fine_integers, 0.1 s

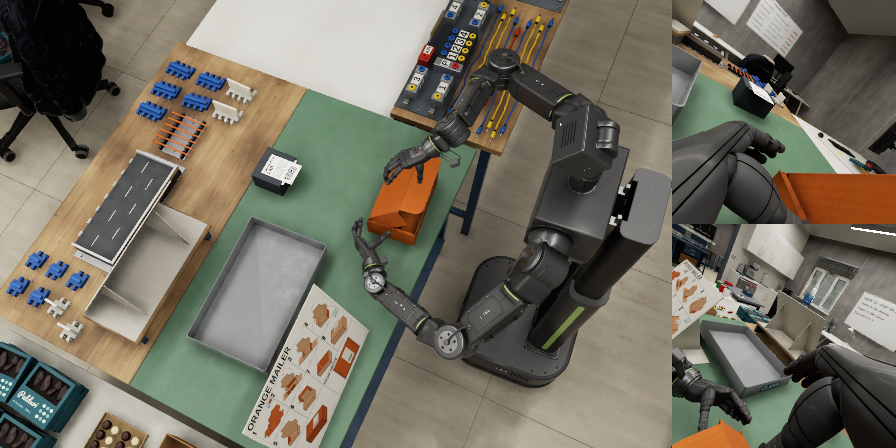R 488 50 283, 12 37 -92, 81 49 31, 81, tips 13 -10 103, 18 88 104, 3 89 106, -10 90 102, -23 87 86. L 550 136 93, -6 -98 -18, -100 6 0, 81, tips 13 10 103, 18 -86 105, 4 -90 105, -10 -90 102, -24 -88 86. Base. Camera 213 857 1853, 23 -35 -91, -92 -39 -8
48812,5032,28287,-14273,-26510,-6099,8060,1252,-961,10346,1774,8807,10446,347,8927,10554,-1049,8974,10220,-2330,8722,8591,55044,13646,9295,12862,-13721,10772,8060,1327,1043,10322,1758,-8598,10524,369,-8955,10545,-1050,-9018,10237,-2399,-8806,8566,0,0,0

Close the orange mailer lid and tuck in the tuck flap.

48283,5046,27134,-14275,-26505,-6093,6620,1250,-58,10403,1775,7879,10551,347,7676,10547,-1047,7721,10223,-2337,7969,9000,54601,11915,8839,12857,-13712,10772,8060,1317,1068,10375,1780,-8879,10386,360,-8894,10527,-1045,-9032,10233,-2398,-8807,8572,2,-6,0
